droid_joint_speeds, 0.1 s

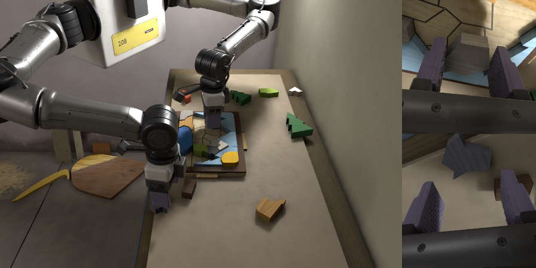R joints 97 59 -109 99 -89 76 14, 523 -366 73, 1 0 -100, -43 90 -1, 66. L joints 88 8 -98 98 87 -82 -45, 442 -68 69, 0 0 -100, -70 72 0, 49. Torso joints 408. Base. Camera 915 -759 653, -47 64 -61, 80 60 0

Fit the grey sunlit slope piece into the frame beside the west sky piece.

[-0.07, 0.09, -0.03, 0.09, -0.08, -0.08, 0.02, 0.30, -0.03, 0.00, -0.02, -0.03, -0.04, 0.02, -0.02, 0.54, 0.000, 0.000, 0.000, 0.00]
